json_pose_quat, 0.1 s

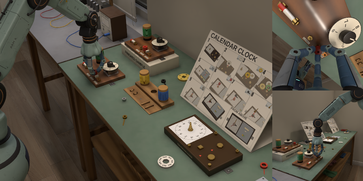R 461 246 55, 0 0 -100, 36 -93 0, 16, tips 0 -15 146, 15 9 146, -13 8 146. Camera -102 -1228 979, 38 74 -56, 87 -50 -6
{"arm": {"position": [0.461, 0.246, 0.055], "rotation": [0.001, 0.983, 0.183, 0.000], "gripper": 0.016, "thumb": [0.000, -0.015, 0.146], "index": [0.015, 0.009, 0.146], "middle": [-0.013, 0.008, 0.146]}}

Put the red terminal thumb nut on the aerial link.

{"arm": {"position": [0.463, 0.247, 0.054], "rotation": [0.001, 0.997, -0.073, 0.000], "gripper": 0.001, "thumb": [0.000, -0.005, 0.142], "index": [0.001, 0.001, 0.139], "middle": [0.000, 0.001, 0.138]}}
